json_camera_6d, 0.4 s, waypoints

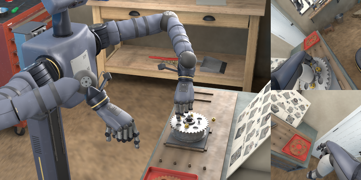R -39 158 1229, 4 88 48, 91 17 -39, 56, tips 15 -1 125, 15 95 126, 6 44 74, -10 40 65, -22 39 59. L 176 101 1589, 4 88 48, 22 -48 85, 10, tips 15 -29 124, 15 -65 126, 7 -44 68, -10 -41 61, -22 -40 54. Base. Camera 1826, -4 -88 -48
{"right": {"position": [-0.039, 0.158, 1.229], "rotation": [0.419, -0.446, 0.791, 0.907, 0.167, -0.386], "gripper": 0.056, "thumb": [0.015, -0.001, 0.125], "index": [0.015, 0.095, 0.126], "middle": [0.006, 0.044, 0.074], "ring": [-0.010, 0.040, 0.065], "little": [-0.022, 0.039, 0.059]}, "left": {"position": [0.176, 0.101, 1.589], "rotation": [-0.974, -0.077, 0.213, 0.224, -0.476, 0.851], "gripper": 0.010, "thumb": [0.015, -0.029, 0.124], "index": [0.015, -0.065, 0.126], "middle": [0.007, -0.044, 0.068], "ring": [-0.010, -0.041, 0.061], "little": [-0.022, -0.040, 0.054]}, "base": [0.000, 0.000, 0.000]}

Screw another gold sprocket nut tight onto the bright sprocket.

{"right": {"position": [-0.039, 0.159, 1.228], "rotation": [0.419, -0.447, 0.790, 0.907, 0.167, -0.386], "gripper": 0.056, "thumb": [0.015, -0.001, 0.125], "index": [0.015, 0.096, 0.126], "middle": [0.006, 0.044, 0.073], "ring": [-0.010, 0.040, 0.066], "little": [-0.021, 0.038, 0.059]}, "left": {"position": [0.175, 0.101, 1.588], "rotation": [-0.959, 0.166, -0.232, -0.283, -0.454, 0.845], "gripper": 0.010, "thumb": [0.015, -0.029, 0.124], "index": [0.015, -0.064, 0.125], "middle": [0.006, -0.044, 0.072], "ring": [-0.010, -0.041, 0.064], "little": [-0.022, -0.040, 0.057]}, "base": [0.000, 0.000, 0.000]}
